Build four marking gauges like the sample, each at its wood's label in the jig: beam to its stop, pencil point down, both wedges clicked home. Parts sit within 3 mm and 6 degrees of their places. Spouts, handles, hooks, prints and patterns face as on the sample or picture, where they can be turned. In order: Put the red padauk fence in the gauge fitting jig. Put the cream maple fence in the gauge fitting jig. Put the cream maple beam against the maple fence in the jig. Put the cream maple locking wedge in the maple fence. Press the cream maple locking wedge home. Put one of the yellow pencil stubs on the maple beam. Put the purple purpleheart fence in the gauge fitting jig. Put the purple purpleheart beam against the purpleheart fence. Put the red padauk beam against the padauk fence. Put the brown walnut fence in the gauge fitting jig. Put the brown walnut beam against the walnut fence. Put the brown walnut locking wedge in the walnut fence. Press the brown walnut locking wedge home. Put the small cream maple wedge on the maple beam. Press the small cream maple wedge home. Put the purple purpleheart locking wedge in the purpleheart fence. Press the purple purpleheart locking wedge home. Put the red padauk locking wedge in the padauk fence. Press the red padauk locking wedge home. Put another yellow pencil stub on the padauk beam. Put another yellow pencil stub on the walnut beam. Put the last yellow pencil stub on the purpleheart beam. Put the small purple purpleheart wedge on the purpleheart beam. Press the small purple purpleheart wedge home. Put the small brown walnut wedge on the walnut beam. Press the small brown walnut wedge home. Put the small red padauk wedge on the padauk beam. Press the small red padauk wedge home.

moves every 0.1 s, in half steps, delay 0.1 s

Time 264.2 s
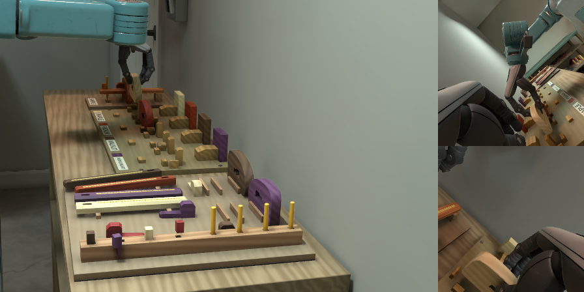C516 R450574661502600501595498530013t515531624i524559625m506559625e455529586 L439559701520585451468553578005t515463624i521444625m504443625e361544719

hold
hold
R505504502496498502500
R510512504495496504500
R508524503
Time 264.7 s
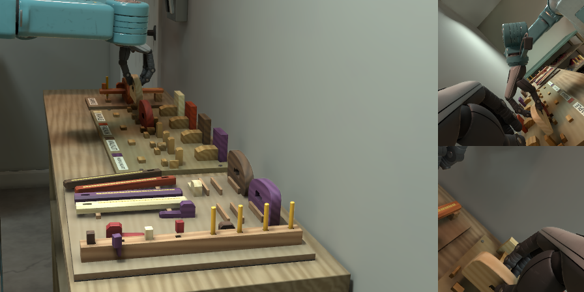C516 R451575661500600499595500531013t515531624i524559625m506559625e455529586 L439559701520585451468553578005t515463624i521444625m504443625e361544720

R504532500499500503500
R502530499
R500526500
R500522500
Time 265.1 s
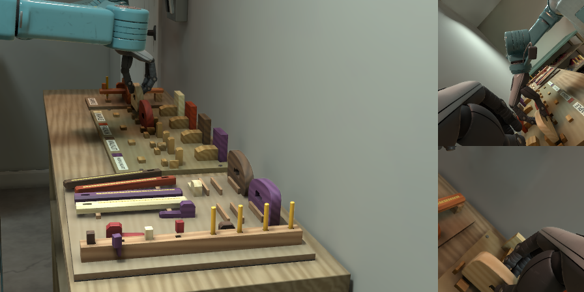C516 R451581661499600499595501531013t515531624i524559625m506559625e455532586 L439559701520585451468553578005t515463624i521444625m504443625e361544720

R501520502e500504500
R501516502
R500510500t501510497i499495498m500494498
Rt500504499i500498499m500498499
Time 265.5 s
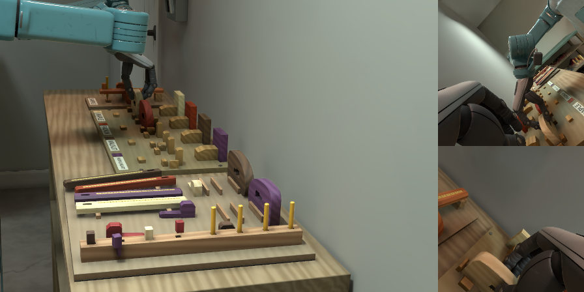C516 R451584662499600499595501531013t515531624i524559625m506559626e455533586 L439559701520585451468553578005t515463624i521444625m504443625e361544720

Rt500499500i500501500m500501500
Rt500499500i500501500
Rt500498500i500502500m500502500
Rt500498500i500503500m500502500
Rt500495500i500507500m500507500
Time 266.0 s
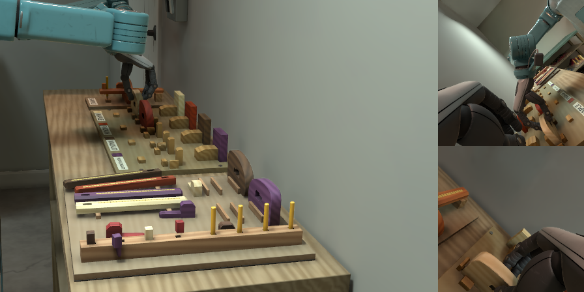C516 R451584661499600499595501531018t515528624i524562625m506561626e455533586 L439559701520585451468553578005t515463624i521444625m504443625e361544720

Rt500494500i500508500m500508500
Rt500497500
hold
hold
